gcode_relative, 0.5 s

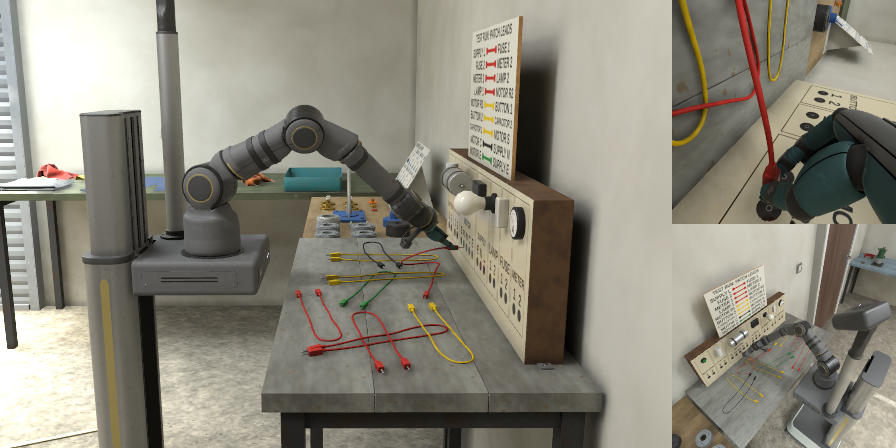R 650 151 79, 77 5 -64, -6 100 0, 0, tips 12 31 104, 14 48 105, 5 34 54. Base. Camera 356 -1560 499, 0 98 -21, 100 0 0

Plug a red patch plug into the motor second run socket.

G91 G1 X9.4 Y0.0 Z0.9 A-0.1 B-0.8 C-2.6 S0.0
